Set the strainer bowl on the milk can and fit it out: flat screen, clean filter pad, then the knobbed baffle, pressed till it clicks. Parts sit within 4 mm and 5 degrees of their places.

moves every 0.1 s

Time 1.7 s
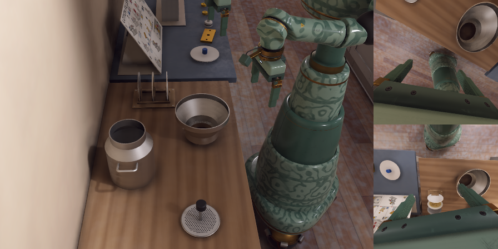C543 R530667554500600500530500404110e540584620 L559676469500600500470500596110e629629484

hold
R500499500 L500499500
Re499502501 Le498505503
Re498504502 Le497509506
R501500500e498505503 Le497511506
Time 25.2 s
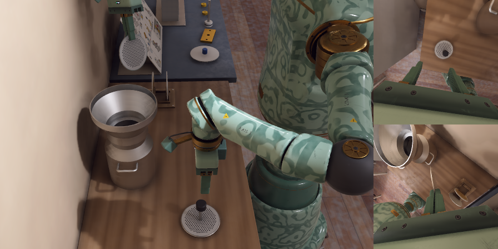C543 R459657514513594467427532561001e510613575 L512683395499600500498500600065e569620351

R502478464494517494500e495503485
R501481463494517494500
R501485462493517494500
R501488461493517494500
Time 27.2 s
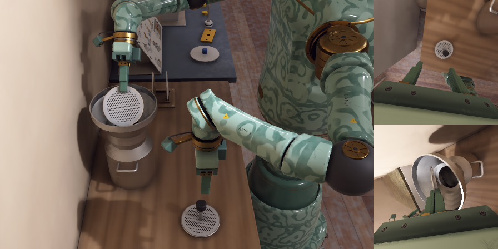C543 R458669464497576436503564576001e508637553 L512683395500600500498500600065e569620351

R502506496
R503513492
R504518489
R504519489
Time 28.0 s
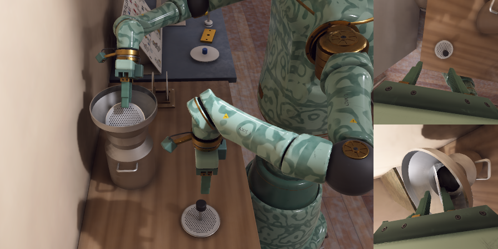C543 R459680459497577436503564576026e510642548 L512683395500600500498500600065e569620351

R500499500
R500500500501500500500
R500504503504500499500
R501508506507500499500
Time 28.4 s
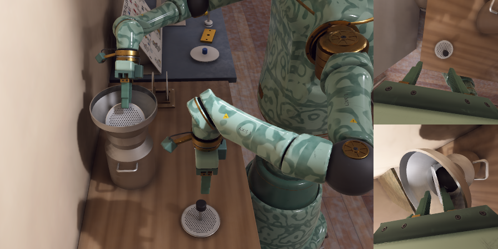C543 R459681459497579439504561579026e509641547 L512683395500600500498500600065e569620351

R501510507512500500500
R501512507515500500500
R501511506517500499500
R501511506517500499500
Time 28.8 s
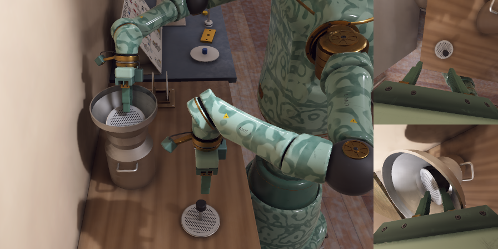C543 R459686462498590457504543590026e508636542 L512683395500600500498500600065e569620351

R500509505516500500500
R500508504514500500500
R501505503511500500500
R501502503508500500500
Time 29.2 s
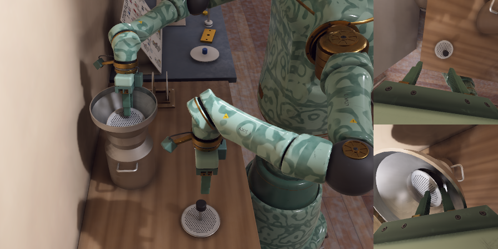C543 R459689464498597474504526597026e509631533 L512683395500600500498500600065e569620351

R501497504507500500500
R500490505507500499500
R501481505508500499500
R501474505508500500500
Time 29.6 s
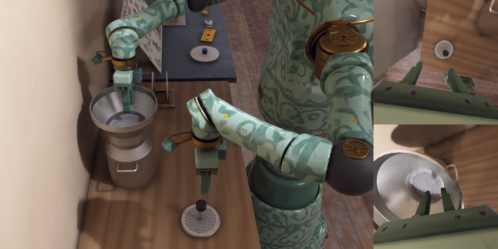C543 R459684466499599485504515599026e509626528 L512683395500600500498500600065e569620351

R501476504506500500500
R501483502504500500500
R501491501
hold
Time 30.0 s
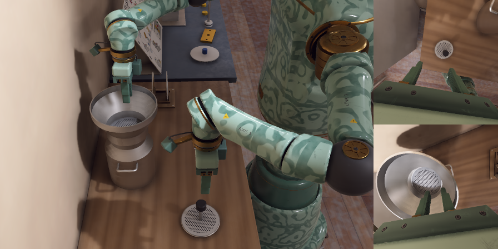C543 R459678466499599490504510599026e509621526 L512683395500600500498500600065e569620351

hold
hold
R501491503500496500500
R502483507501491500500
R504477516501486501500
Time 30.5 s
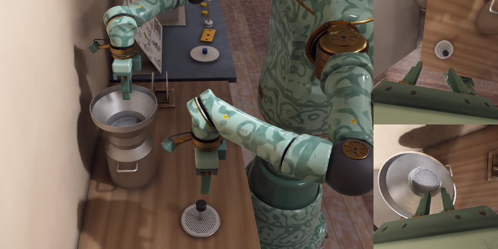C543 R460674468500600490499510600026e509618527 L512683395500600500498500600065e569620351

R508478524501483501500
R510485533501481501500e492493542
R511495538501481500500
R512503540501481500500
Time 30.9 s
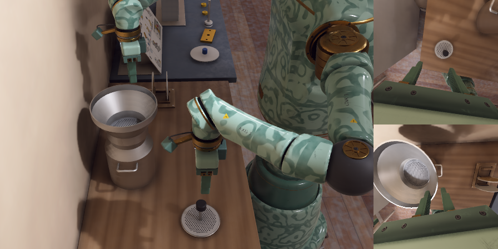C543 R463669480500600492473508596026e506615544 L512683395500600500498500600065e569620351

R512508540501480501503
R512513540501480501500
R512516540501480500500
R511517539501481500500
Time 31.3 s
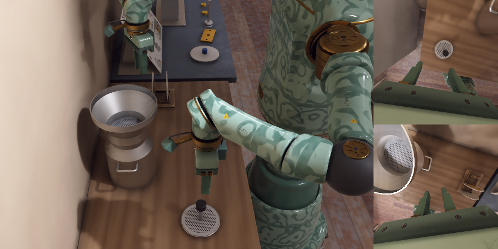C543 R468673497501600493447506584029e507616562 L512683395500600500498500600065e569620351

R511518538501481500504
R511519537501481501500
R511520537502481501503
R510520537502481501500
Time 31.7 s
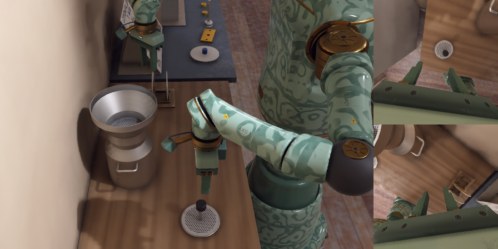C543 R472681512501600495425504566036e511619576 L512683395500600500498500600065e569620351

R510521536501480500500
R510522536501480500500
R510522536501481501504
R510522535501481501500
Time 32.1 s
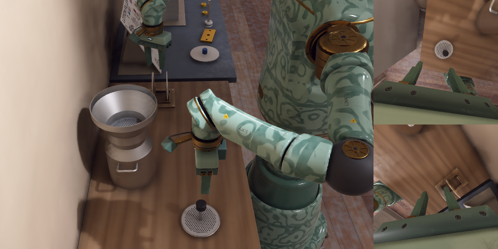C543 R476691528501600497409503542040e517621588 L512683395500600500498500600065e569620351

R510523535502481501500
R510523535502481501500
R510522534501481501500
R509522532501482501500
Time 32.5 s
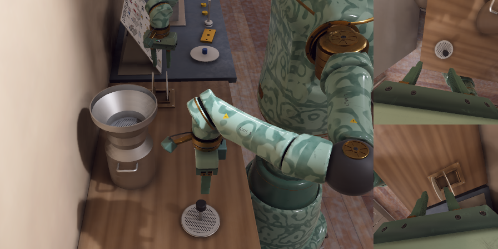C543 R481700542501600499401501515040e523624597 L512683395500600500498500600065e569620351

R508520528501484501500
R506515521501488501500
R504510514501493500500
R502505507500497500500
